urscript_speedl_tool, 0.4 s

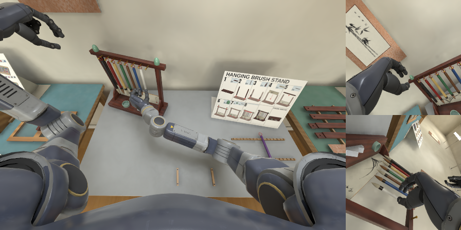R -157 437 423, 8 4 100, -100 0 8, 18, tips 15 30 125, 24 63 126, 6 64 126, -10 40 66, -21 39 59. L -378 183 407, 10 83 55, -14 56 -82, 22, tips 15 -28 125, 24 -65 125, 6 -65 126, -10 -40 66, -22 -39 60. Base. Head 0 57. Camera 674, 0 84 54, 100 0 0

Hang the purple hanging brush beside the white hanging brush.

speedl(in_tool([0.031, -0.171, -0.064, -0.03, 0.47, -0.01]), a=5) # right
rq_move(208) # right
set_thumb([0.000, 0.000, 0.000]) # right
set_index([0.000, 0.000, 0.000]) # right
set_middle([0.000, 0.000, 0.000]) # right
set_ring([0.000, 0.000, 0.000]) # right
set_little([0.000, 0.000, 0.000]) # right
speedl(in_tool([0.000, 0.000, 0.000, 0.00, 0.00, 0.00]), a=5) # left
rq_move(196) # left
set_thumb([0.000, 0.000, 0.000]) # left
set_index([0.000, 0.000, 0.000]) # left
set_middle([0.000, 0.000, 0.000]) # left
set_ring([0.000, 0.000, 0.000]) # left
set_little([0.000, 0.000, 0.000]) # left
set_base([0.000, 0.000, 0.000])
set_head([0.00, 0.00])
